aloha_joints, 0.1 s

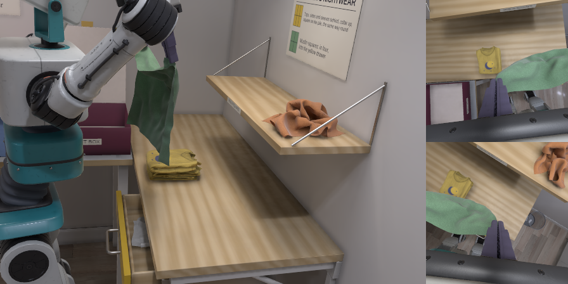R joints 146 37 -90 101 -55 106 -120, 358 -151 1302, 30 -1 -96, 15 -99 6, 2. L joints 143 26 -87 97 -55 104 -114, 357 85 1302, 30 1 -95, -16 -99 -6, 2. Torso joints 390. Base. Camera -83 -1183 1504, 46 81 -36, 88 -46 9
[2.503, 0.454, -1.524, 1.689, -0.961, 1.811, -1.986, 0.01, 2.541, 0.639, -1.578, 1.770, -0.955, 1.846, -2.091, 0.02, 0.390, 0.000, 0.000, 0.000]

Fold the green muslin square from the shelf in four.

[2.503, 0.453, -1.525, 1.689, -0.962, 1.811, -1.986, 0.02, 2.541, 0.639, -1.578, 1.770, -0.956, 1.846, -2.091, 0.04, 0.390, 0.000, 0.000, 0.000]
